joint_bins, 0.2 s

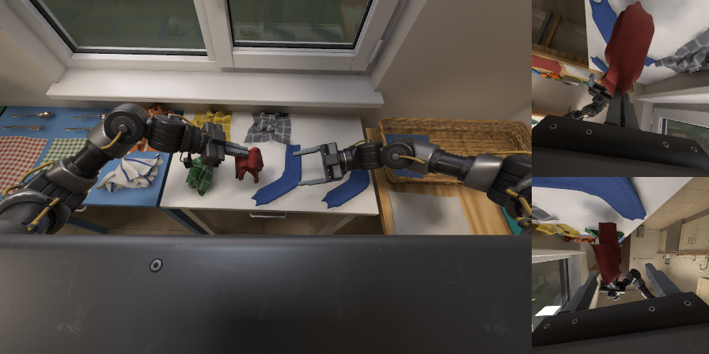R joints 47 46 -86 94 -20 34 22, 429 -105 943, -7 96 -26, -96 -14 -25, 85. L joints 35 36 -43 114 -61 -10 53, 451 66 1005, 13 -81 -58, 99 15 1, 3. Torso joints 864. Base. Head 0 64. Camera 112 0 1538, 43 0 -90, 0 -100 0

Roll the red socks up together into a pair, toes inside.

128 128 128 128 128 128 128 196 128 128 128 128 128 128 128 10 128 128 128 128 128 128
